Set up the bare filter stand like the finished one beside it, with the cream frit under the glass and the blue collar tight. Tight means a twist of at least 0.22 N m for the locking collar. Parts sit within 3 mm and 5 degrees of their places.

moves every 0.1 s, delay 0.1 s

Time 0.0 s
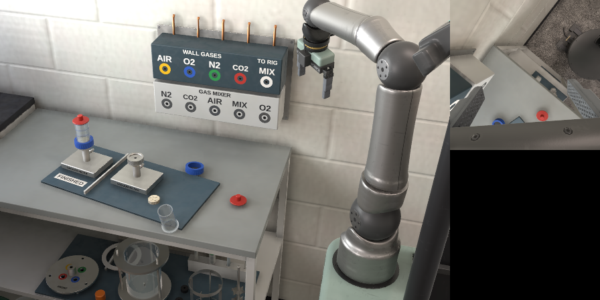C533 R567682602507598520546515412110e593623505

hold
R500497500
R500491500e500491500
R500483500e500482500
R500477500e500478500
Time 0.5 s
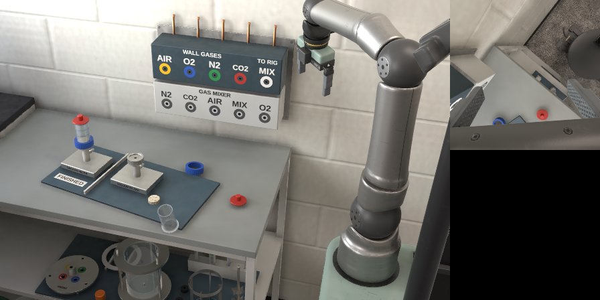C533 R567677602507598520546515412110e593619505

R500474500e500479500
R500476500e500480500
R500481500e500480500
R500482500e500480500
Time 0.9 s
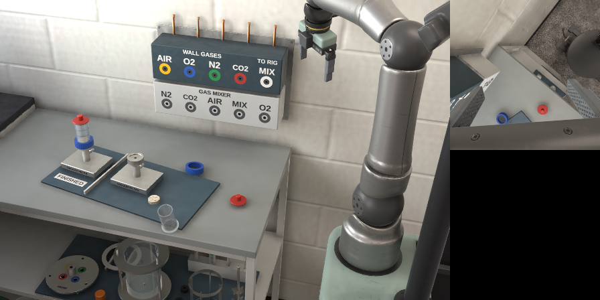C533 R567667602507598520546515412110e593610505

R500483500e500480500
R500488500e500481500
hold
hold
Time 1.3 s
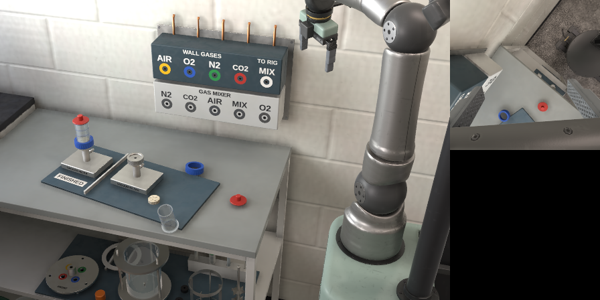C533 R567662602507598520546515413110e593603505

hold
hold
R500499500
R498500499500499500500
R493505497500496499500
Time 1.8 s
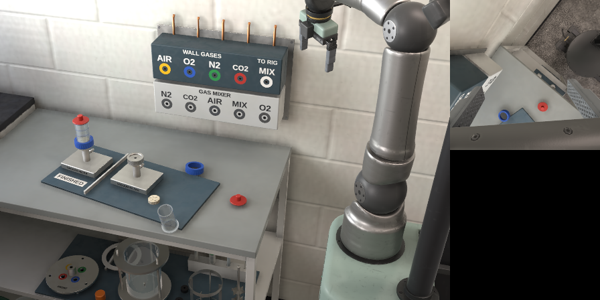C533 R567662602507598520547515413110e593603505

R485511495501493497495
R476517492502489495500
R470522489502485494496
R467525488503484494500
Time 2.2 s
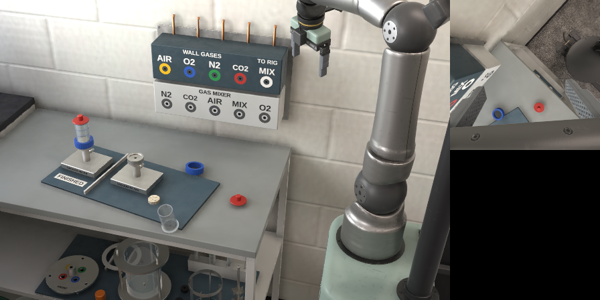C533 R557670599510597523561513422101e593603505

R466525488503484495497
R465525488503483495500
R465525488503483495496
R465525488503483496500
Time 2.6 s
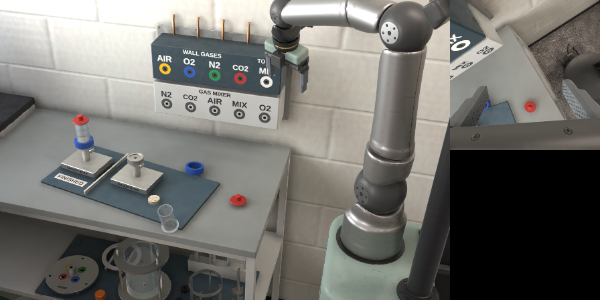C533 R542681594511595531580510441094e590603507

R465524488503483496496
R465525488503483496500
R465525488504483497496
R465524488504484497500
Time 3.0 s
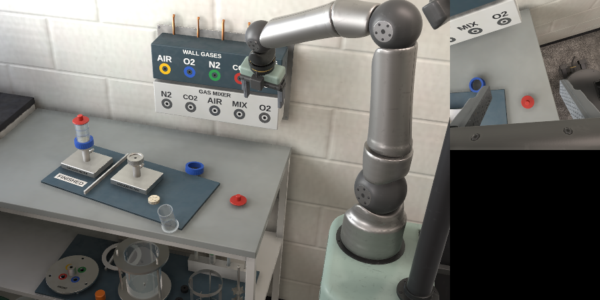C533 R528691589508593537592507461086e586604512

R465525488504484497497
R464525489504483497500
R464524488503483498496
R464525487503483499500
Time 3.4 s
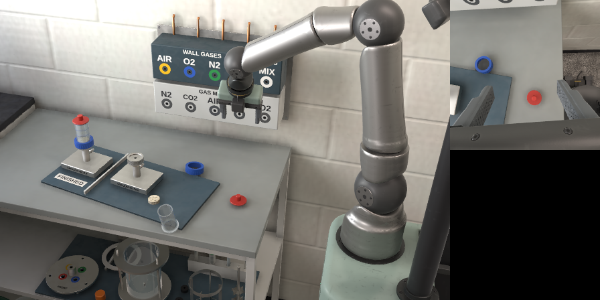C533 R512702584502590544599504486079e578606519

R464525488504483499496
R464525487504482499500
R464525487504482499496
R464524488503483499500
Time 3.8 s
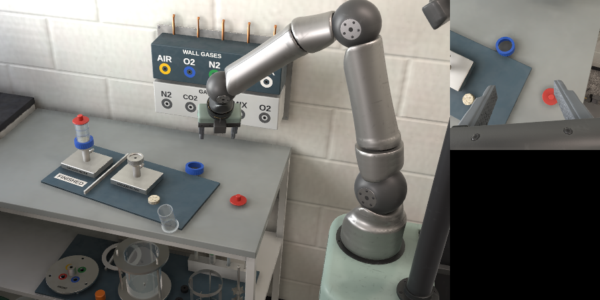C533 R494715578490587548599501517071e568609525

R463524488503483500497e476512515
R463525487503483501500
R464525486503483501496
R463525486503483501500
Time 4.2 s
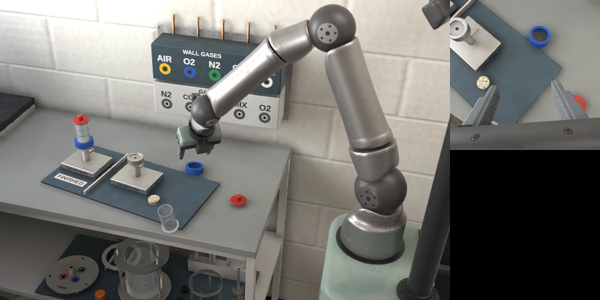C533 R480724573480585548592500539064e556615531

R463525487503483502496
R463524487503482502500
R464524486502482502497
R464524486502483502500
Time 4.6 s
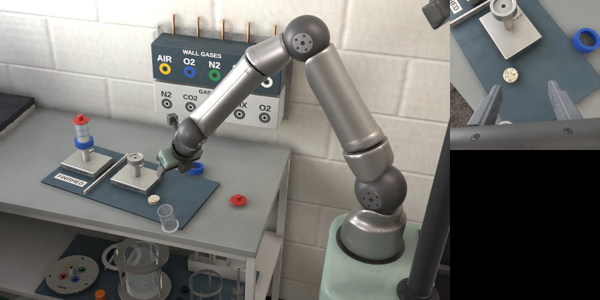C533 R463736567465583544578499562057e544623534

R468522487502485502500
R475516490501489502500
R484509494501493502500
R493504498500496501500
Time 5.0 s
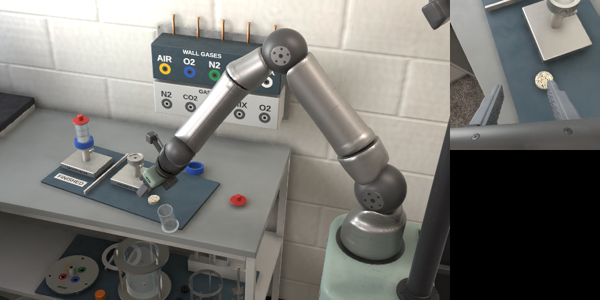C533 R450745562455581538564500577057e536629535

R498501499500499501497
R501500500500500501497
R500500500
R500499501
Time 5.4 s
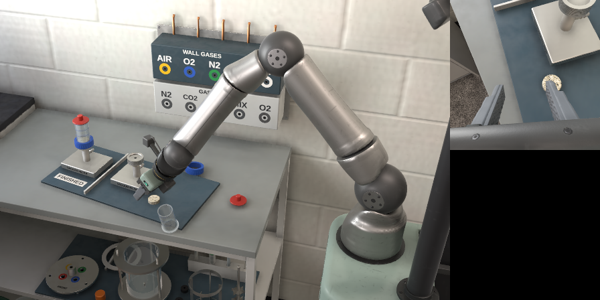C533 R449745562453580537563500578054e536629535

hold
hold
hold
B500494500
B500481500
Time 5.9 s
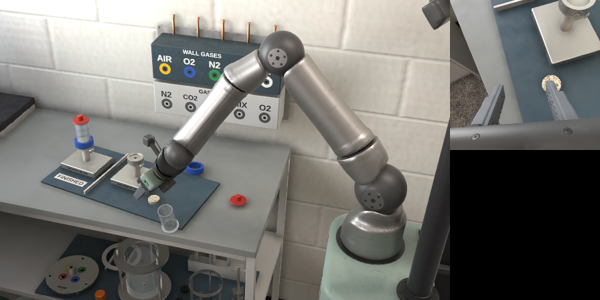C533 R449745562453580537563500578054e536629536

B499469500
B499466500
B500474500
hold
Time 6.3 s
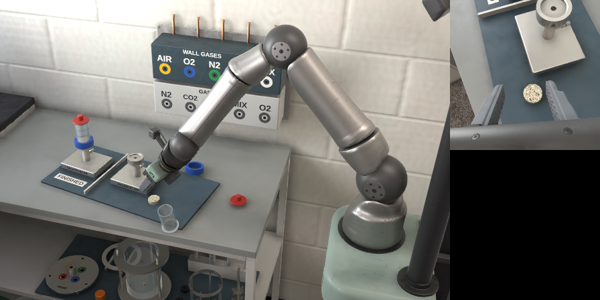C533 R453745576453580537563500578054e540629548

hold
hold
hold
hold
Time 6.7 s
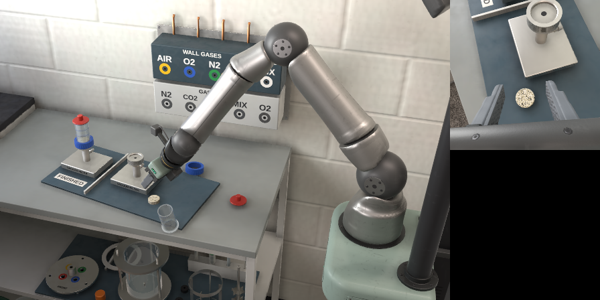C533 R453745575453580537563500578054e540629548

hold
R499508499
R499517499
R498526499
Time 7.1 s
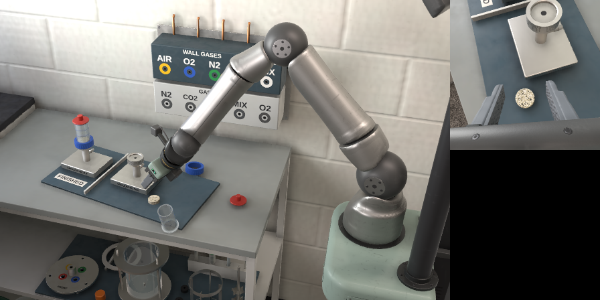C533 R453748575453580537563500578054e537631549

R498530498500500500493
R499525498
R500516499
R500508500
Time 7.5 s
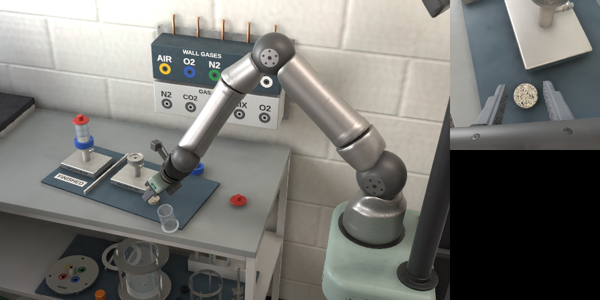C533 R452758574453580537563500578047e532638552

hold
hold
R501500500500500500496
hold
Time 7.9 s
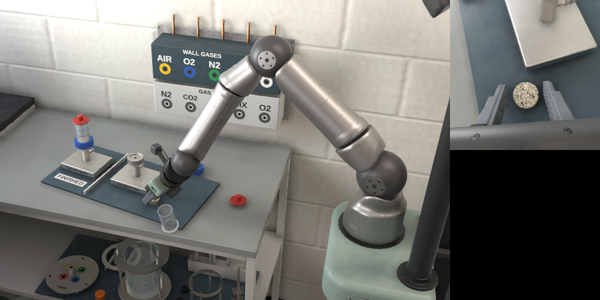C533 R452760574453580537563500578043e532639553

hold
R500500500500500500484
hold
hold
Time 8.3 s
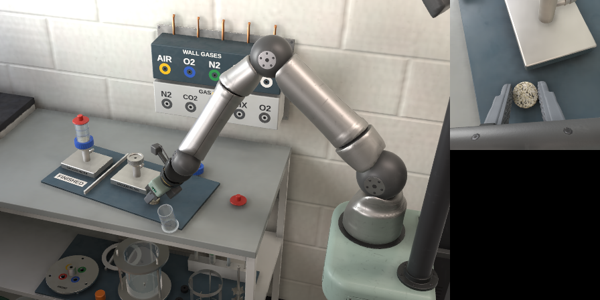C533 R452760574453580537563500578033e532639553

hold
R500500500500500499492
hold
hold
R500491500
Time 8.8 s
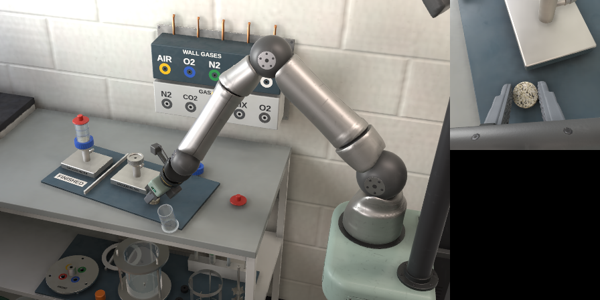C533 R452760574454581537563500578033e532639552

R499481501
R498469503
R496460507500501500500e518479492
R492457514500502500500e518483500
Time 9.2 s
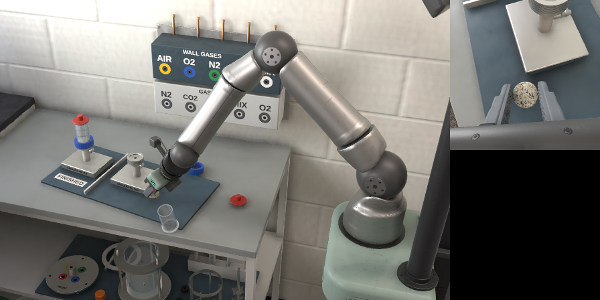C533 R451747576454580538563500578034e537631548

R487460522500504500500e515491508
R482470528500505500500
R481479532500505500500
R484489527500504500500
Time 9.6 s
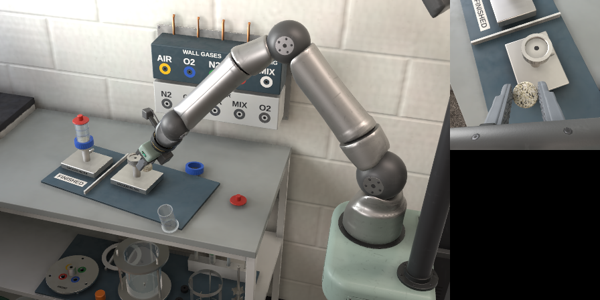C533 R444733588457581541568500573033e541631554

R489497518
R495500508
R499501503
hold
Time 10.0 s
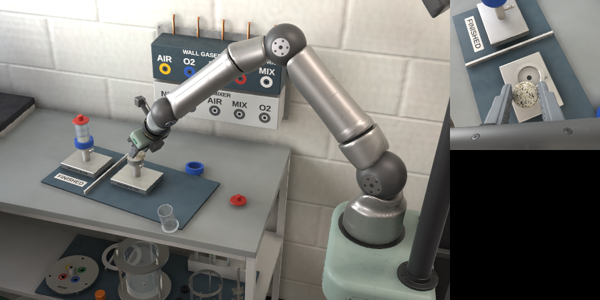C533 R442732592458581541570500572033e540633557

R500500500500501500500
hold
hold
R496503506
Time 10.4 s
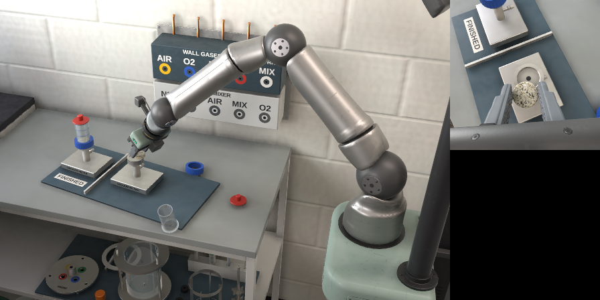C533 R442732593458581542570500571033e540633556

R492506512
R490508514
R491507513
R495507508
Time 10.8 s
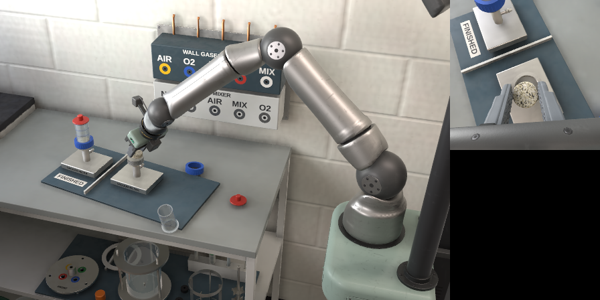C533 R438735597458581542570500571033e537638560

R498506502
R500505499
R500504500
hold
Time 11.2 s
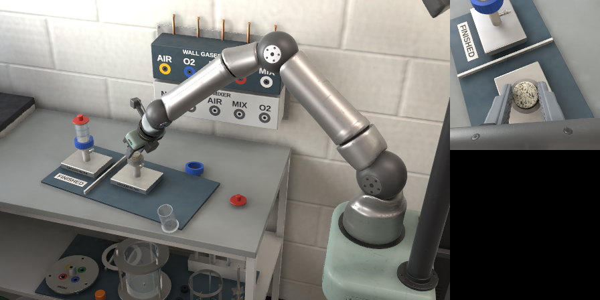C533 R437737599458581542570500571033e536640560

R500500500
hold
hold
R500500500500500500519
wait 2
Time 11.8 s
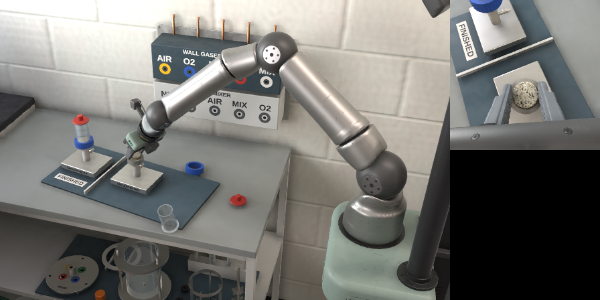C533 R437737599458581542570500571051e536640560

hold
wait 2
R503495495501499500500
R506490488502498499500
R511488476503496498500
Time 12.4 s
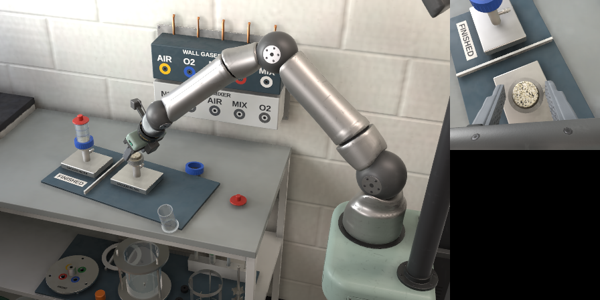C533 R439735596458580542569498572052e537637558

R515489465504494498503
R519491459505493497500
R520494457505492496504
R520496457505492496500
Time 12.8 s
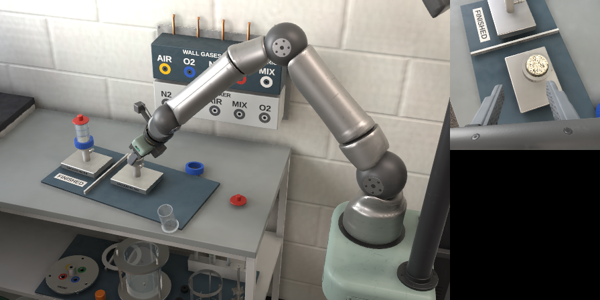C533 R446731579456579543561490579057e541627547

R520497457505493496500e510485480
R520498456505493496500
R520500457505492495503
R520502457505492495500
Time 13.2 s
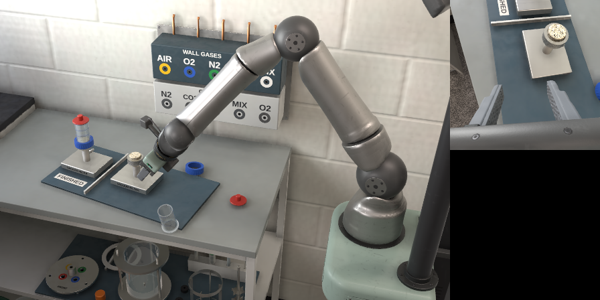C533 R454730562456578544552482584060e545621538

R520505457505493495500
R518512460504494495500
R516518466503494496500
R510520479502496497500
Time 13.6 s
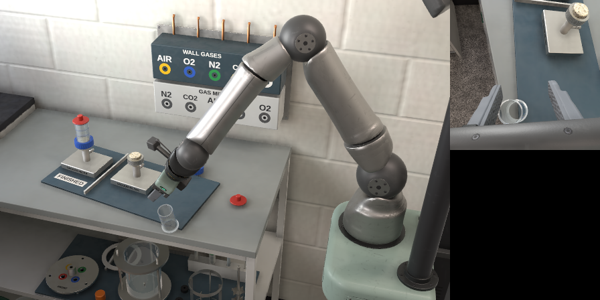C533 R462734544457578545541472587060e545620530

R505517490
R501510496
R501503499500500500500
hold
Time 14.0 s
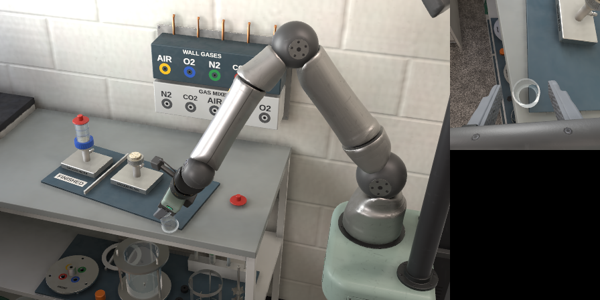C533 R464740539457578545538471588060e542622530

hold
R497507504
R496515508
R498523510500500499500
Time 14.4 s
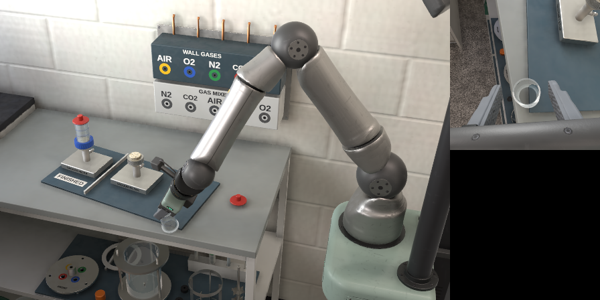C533 R464742540457578545538470588060e539624530

R502527509500500499494
R503524506
R502516504
R501507502
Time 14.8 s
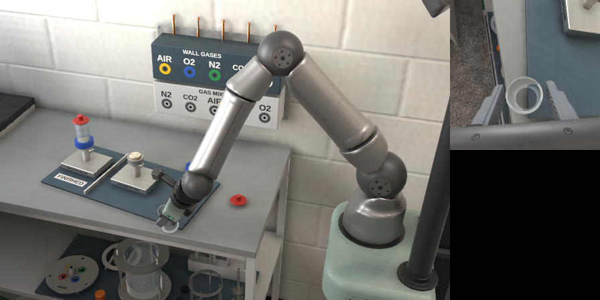C533 R464752544458579545538470588054e533629532

hold
hold
R500500499500500500496
hold
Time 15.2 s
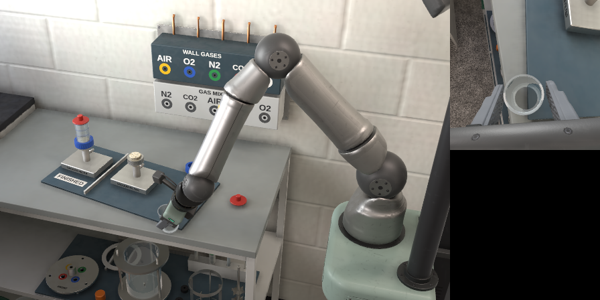C533 R464753544458579545538470588050e533630533

R500500500
hold
R500500500500500500483
hold
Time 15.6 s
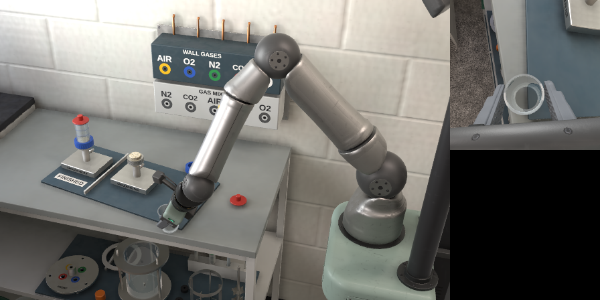C533 R464753544458579545538470588040e533630533

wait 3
R500500500500500500490
hold
hold
R498492504499501501500
R496484509
R491478518498503502500e513490510
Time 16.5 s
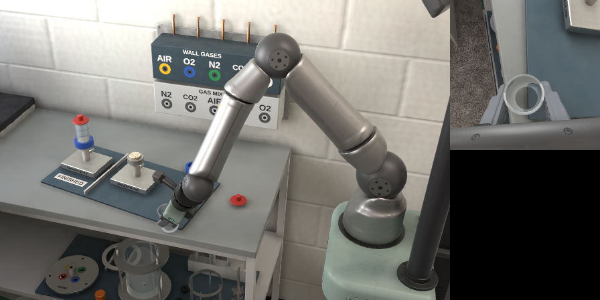C533 R463750546458579545539471588040e535628533

R486475528497504503500
R483474535496505504500
R481475537495506504500
R480476538495506504500
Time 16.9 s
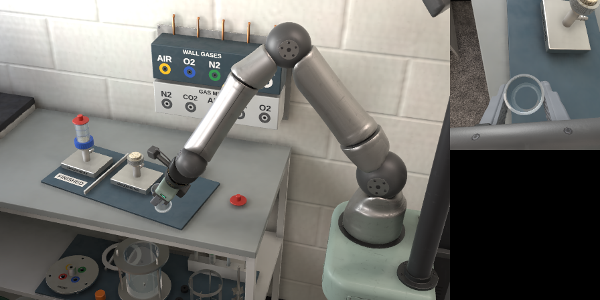C533 R456739560457579543547479586040e541624539

R480477538495506504500
R480478538495506504500
R480480539495506503500
R480481540495506503500
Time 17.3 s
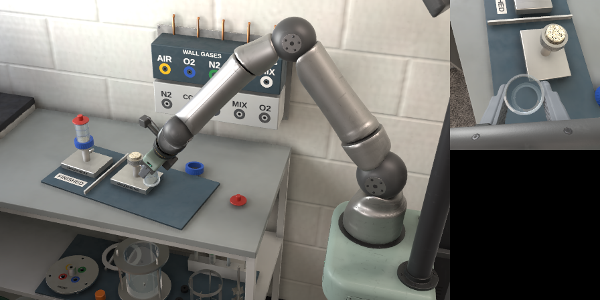C533 R448729577457580541556488582040e543626548

R480482540495506504500
R480485539495506504500
R481491537495506503500
R486500527496504502500
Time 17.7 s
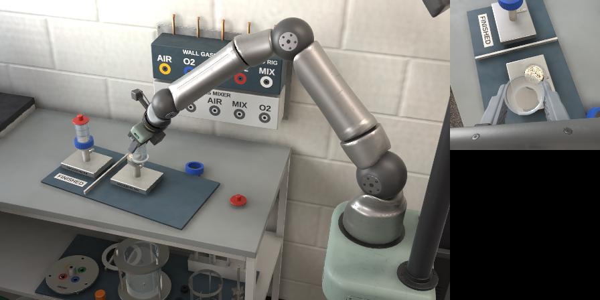C533 R439723595457581538564498577040e543632559

R492507515498502502500
R497505506500501501500
hold
hold
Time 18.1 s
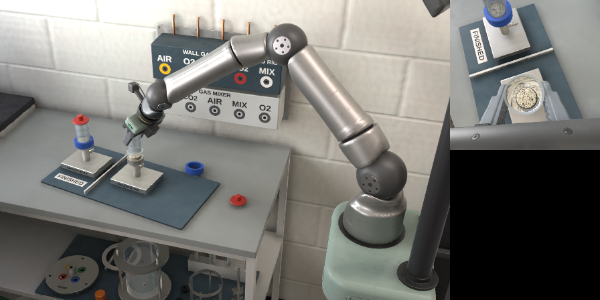C533 R437725599456581538565500576040e541635562

hold
R500504500
R500507500
R500508500
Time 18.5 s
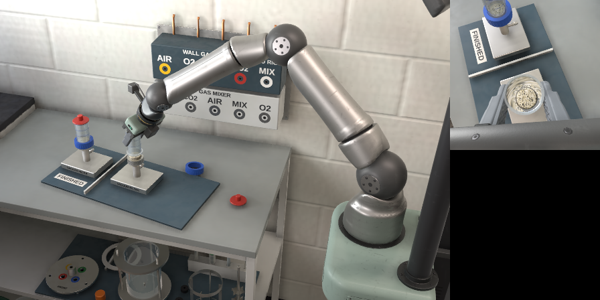C533 R437727599456581538565500576040e541636562

R500507500
R500507500
R500506500
R500503499
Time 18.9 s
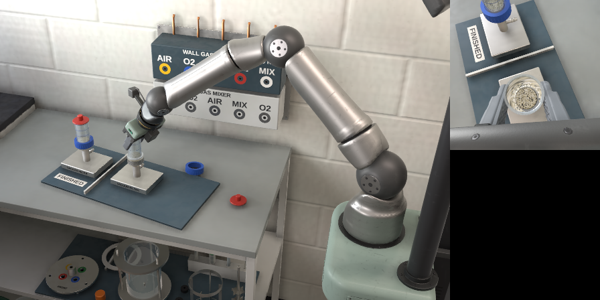C533 R437730599456581538565500576040e540637562

R500501499
hold
hold
R500501500499500500518
hold
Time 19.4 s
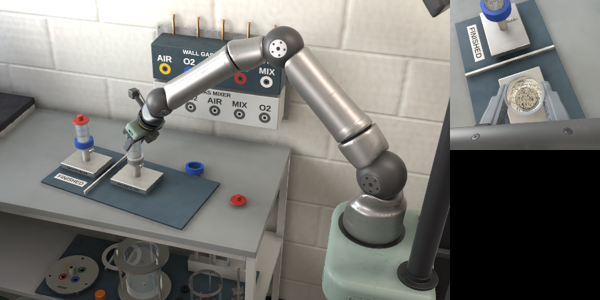C533 R437730599456582538565500576044e540637562

hold
hold
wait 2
R500490500
R500479500
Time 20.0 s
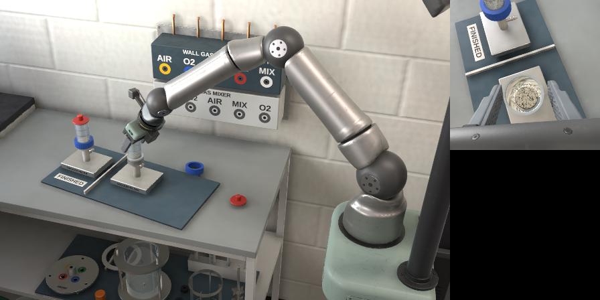C533 R437730599456582537565500576058e540636562

R500466501
R502459501500500499503
R510460503497501497500
R519470507494501495503
